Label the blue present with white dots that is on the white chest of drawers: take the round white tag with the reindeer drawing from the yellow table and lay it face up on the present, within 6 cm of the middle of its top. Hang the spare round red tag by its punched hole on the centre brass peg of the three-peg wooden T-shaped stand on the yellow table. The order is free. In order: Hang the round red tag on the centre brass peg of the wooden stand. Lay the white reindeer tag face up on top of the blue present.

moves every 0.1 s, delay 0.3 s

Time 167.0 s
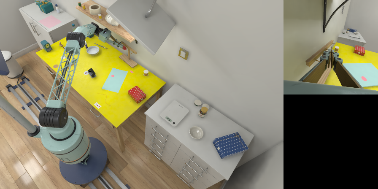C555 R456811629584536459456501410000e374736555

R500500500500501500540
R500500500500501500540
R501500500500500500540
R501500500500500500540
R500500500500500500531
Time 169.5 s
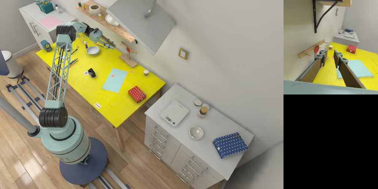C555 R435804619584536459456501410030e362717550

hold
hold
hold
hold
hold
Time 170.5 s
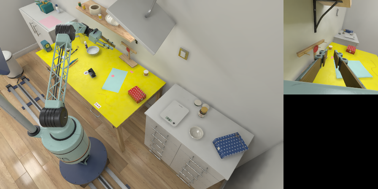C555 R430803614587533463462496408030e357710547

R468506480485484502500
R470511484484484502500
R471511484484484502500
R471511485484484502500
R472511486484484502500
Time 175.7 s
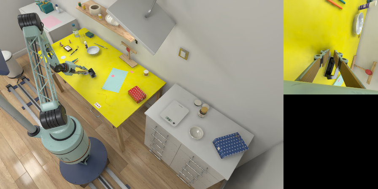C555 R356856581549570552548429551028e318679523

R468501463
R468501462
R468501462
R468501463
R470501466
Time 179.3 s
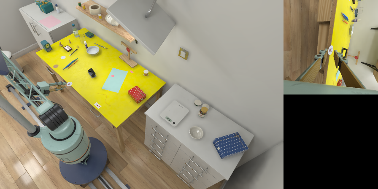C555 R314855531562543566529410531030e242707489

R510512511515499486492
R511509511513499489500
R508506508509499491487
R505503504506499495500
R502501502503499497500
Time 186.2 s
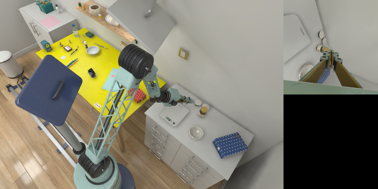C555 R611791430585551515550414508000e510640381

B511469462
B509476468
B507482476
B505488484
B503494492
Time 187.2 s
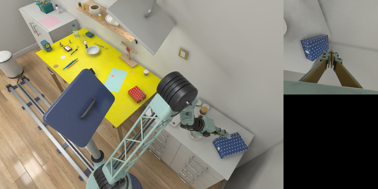C555 R650791373586550496550413498000e538640352

R521527496
R530538495
R530539495
R529538495
R528537495
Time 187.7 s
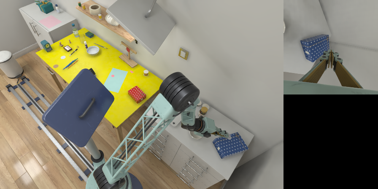C555 R655799372586550495550414498000e548648354

R520529496
R514522498
R508514499
R504510500
R502505500
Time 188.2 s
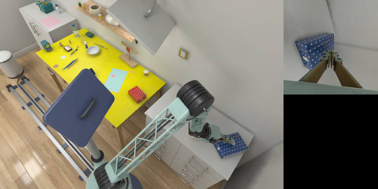C555 R669816370586550495550413498000e565662357

hold
hold
hold
hold
R500500500500500500510
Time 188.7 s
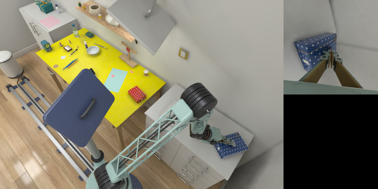C555 R670820370586550495550413498000e567664357

R500500500500500500508
hold
hold
R499500500
R496500500
R493500501
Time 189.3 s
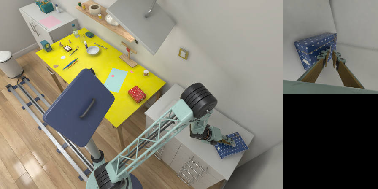C555 R670820370586550495550413498014e567664357

R489500501
R486499501500500500516
R483493501
R482486501
R478479501
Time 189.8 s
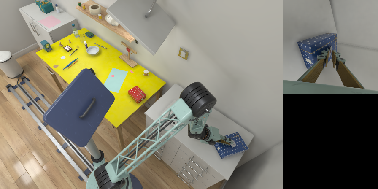C555 R666820370586550496550413498015e566664359

R475474500
R473467501
R472463502
R473463501
R476465501
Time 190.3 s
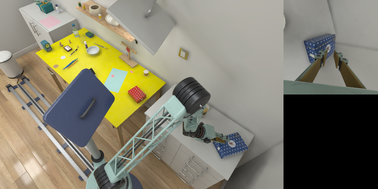C555 R654808371587550496550413498030e554653357

R482474501
R489483501
R495492501
hold
hold
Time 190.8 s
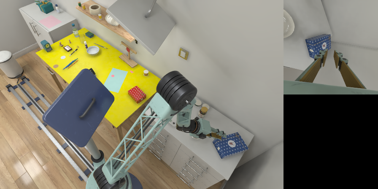C555 R643793371586550496550413498030e537640352

hold
hold
hold
hold
hold
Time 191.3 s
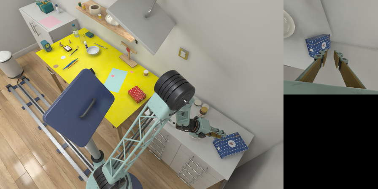C555 R643792371586550496550413498030e536639352

hold
hold
hold
hold
hold
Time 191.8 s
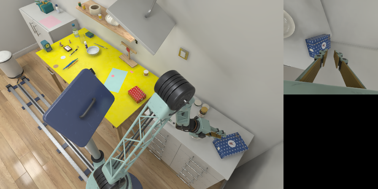C555 R643792371586550496550413498030e536639352

done
